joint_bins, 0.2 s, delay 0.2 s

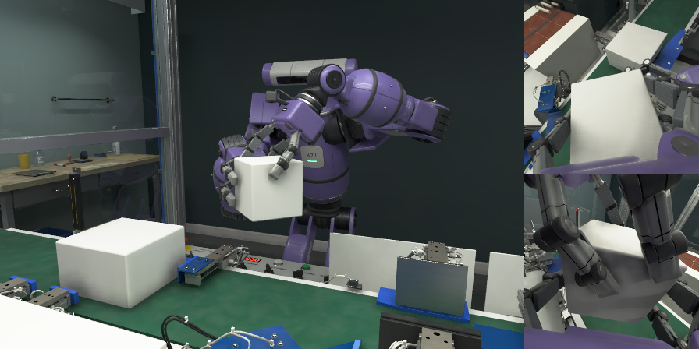R joints 61 11 -4 104 -144 66 -12, 717 75 1117, 68 67 -29, 70 -71 1, 128. L joints 99 62 -51 87 -92 68 3, 740 80 1166, 45 -44 -78, -70 -71 0, 115. Torso joints 456. Camera 1497 409 1299, -90 -39 -17, -40 92 -1

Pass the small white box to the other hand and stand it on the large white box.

128 128 128 128 128 128 128 199 128 128 128 128 128 128 128 199 128
